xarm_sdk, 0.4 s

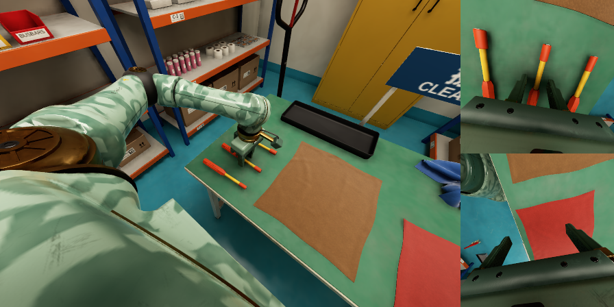R 382 -301 952, 0 0 -100, 100 1 0, 110. L 444 208 819, 0 0 -100, -100 4 0, 40. Base. Head 40 53. Camera 166 47 1267, 47 39 -80, 64 -77 0
right.set_servo_cartesian([381.6, -300.7, 951.7, 179.9, 0.1, 90.5])
right.set_gripper_position(850)
left.set_servo_cartesian([444.0, 207.6, 819.0, 180.0, -0.3, -92.4])
left.set_gripper_position(309)
base.move(0.0, 0.0, 0.0)
head.move(39.7, 52.7)

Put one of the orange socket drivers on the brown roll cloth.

left.set_servo_cartesian([444.2, 208.0, 813.2, 180.0, -0.3, -92.5])
base.move(0.0, 0.2, 0.0)
